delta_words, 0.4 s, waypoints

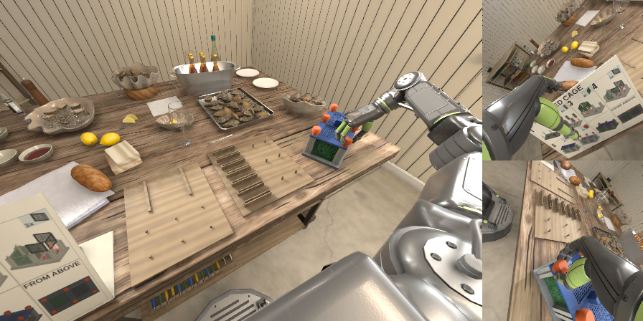R 398 405 509, 0 100 2, -100 0 2, 24, tips 14 26 124, 24 64 125, 6 66 125, -10 43 56, -22 42 51. L -514 221 47, 0 100 1, 42 1 -91, 96, tips 15 12 123, 21 -106 124, 4 -106 125, -13 -107 122, -28 -104 102. Base. Camera 545, 0 71 71, 100 0 0

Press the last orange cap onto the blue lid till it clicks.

R right 1 up 14 tipaway 0 open 13t500492500i500509500m500508500r500498503l500500503 L right 0 tipaway 0 B500500500
